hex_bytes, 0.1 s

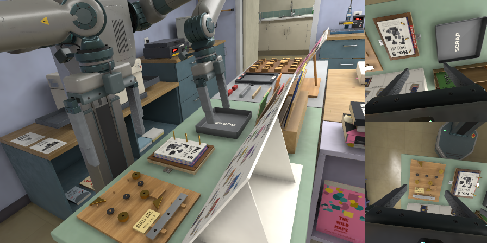R -172 245 446, 0 100 0, 54 0 84, 128. L 83 300 688, 16 98 -9, 51 0 86, 116. Camera 431, -5 42 90, 99 11 0

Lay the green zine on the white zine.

8008008008008008000007A98807EA8047287FE184
